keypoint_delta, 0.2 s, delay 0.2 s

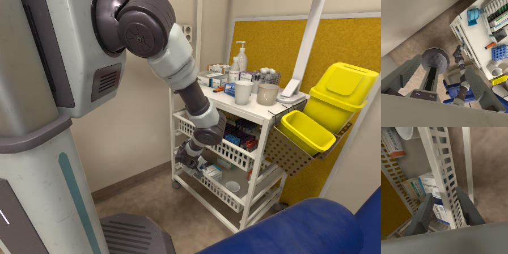R 77 708 802, 43 82 37, -62 57 -54, 50. L -177 -81 878, 0 100 0, 99 0 -16, 104. Camera 1064, 1 46 89, 100 -2 0

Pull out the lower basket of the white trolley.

R520531516499501501498501501 L499500500501500500501500500
